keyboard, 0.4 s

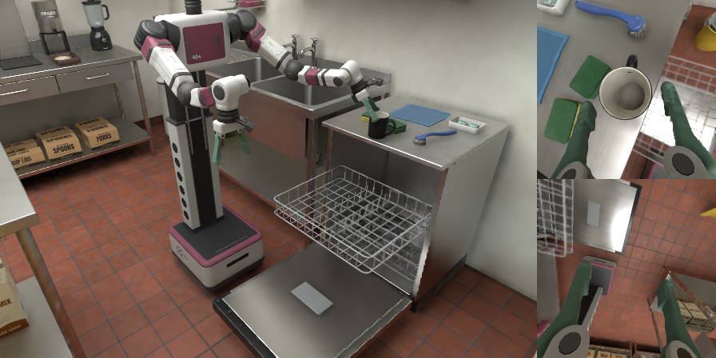R -130 526 1051, 0 100 0, -77 0 -64, 100. L 430 558 1468, 55 82 -15, -26 0 -97, 100. Camera 1507, -1 51 86, 100 2 0

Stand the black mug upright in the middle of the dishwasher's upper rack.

L> d18 f26 s6 x40
